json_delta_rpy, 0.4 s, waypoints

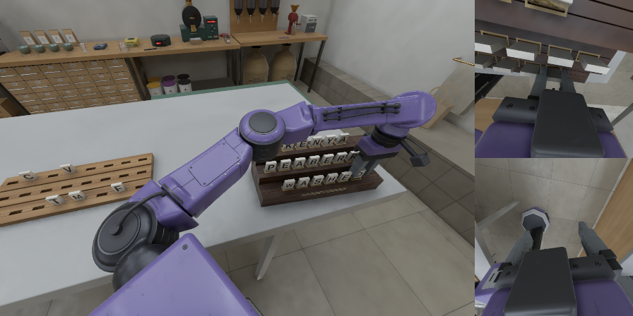R 431 -519 1386, 0 0 -100, -17 -99 0, 94. L 627 40 1135, 0 0 -100, 82 -57 0, 29. Base. Head 45 46. Camera 107 57 1557, 49 49 -72, 71 -71 0

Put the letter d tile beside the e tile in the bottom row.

{"right": {"position": {"x": -0.1, "y": 0.2, "z": 0.1}, "rotation": {"roll": 0.0, "pitch": 0.0, "yaw": -0.5}}, "left": {"position": {"x": 0.5, "y": -0.1, "z": -5.3}, "rotation": {"roll": -0.1, "pitch": 0.0, "yaw": 0.0}, "grip": 0.15}, "base": {"forward": 0.0, "left": 0.0, "turn_left": -0.1}, "head": {"pan": -0.2, "tilt": -0.1}}
